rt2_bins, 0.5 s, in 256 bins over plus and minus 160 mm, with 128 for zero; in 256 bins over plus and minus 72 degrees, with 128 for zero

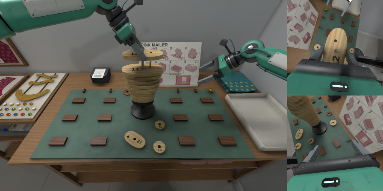R 666 -286 1029, 25 67 -70, 94 -34 1, 110. L 624 6 1167, -1 -57 -82, -99 -8 6, 72. Base. Head 0 44. Camera 138 -1 1397, 72 0 -70, 0 -100 0

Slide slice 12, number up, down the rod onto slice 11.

0 128 128 128 128 128 128 0 128 128 93 128 128 128 112 128 128 128 128 128
